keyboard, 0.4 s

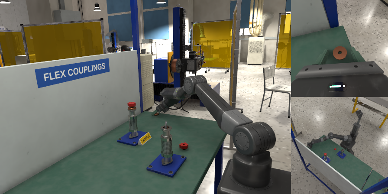R 56 561 1634, -58 64 50, 65 1 76, 73. Base. Camera 580, -1 26 97, 100 5 0

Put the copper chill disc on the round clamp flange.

> f1 x40
